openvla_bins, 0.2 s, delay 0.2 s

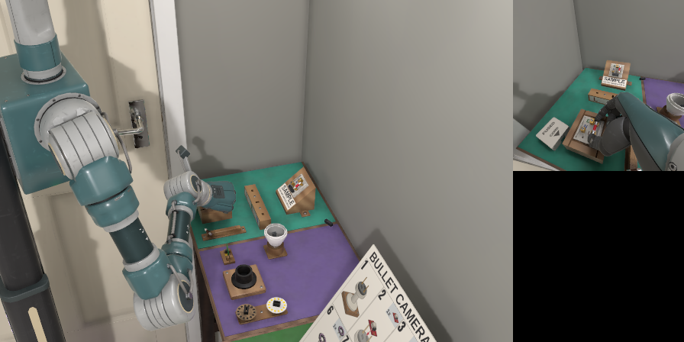R -108 76 1657, -18 32 93, 96 -15 24, 16, tips 16 25 124, 15 68 126, 6 43 68, -10 42 60, -22 40 54. Base. Camera 1115, 0 -80 -60

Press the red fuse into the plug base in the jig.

128 125 125 127 128 127 41 128 128 128 128 128 128 128 128 129 128 128 129 128 128 128 128 128 128
